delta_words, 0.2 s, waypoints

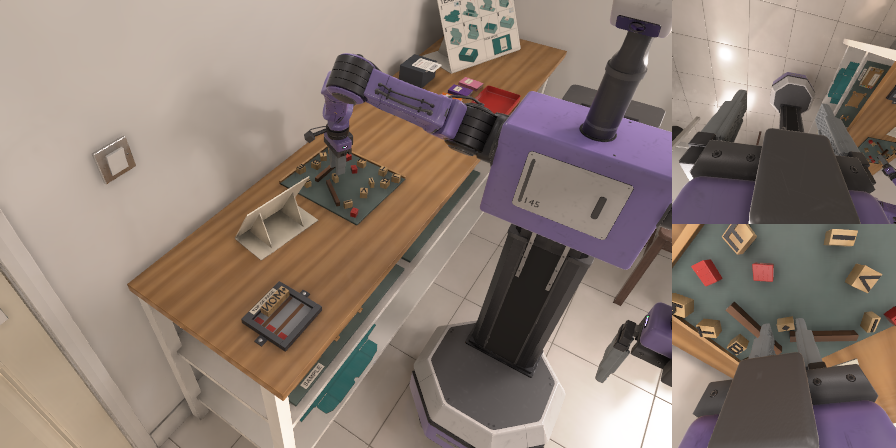R 5 972 1228, 0 100 0, 45 0 -89, 31. L 380 563 279, 0 100 0, -82 0 57, 94. Base. Camera 1033, 0 71 71, 100 0 0

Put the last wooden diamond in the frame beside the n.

R right 2 down 22 tipaway 0 L down 1 B501500500
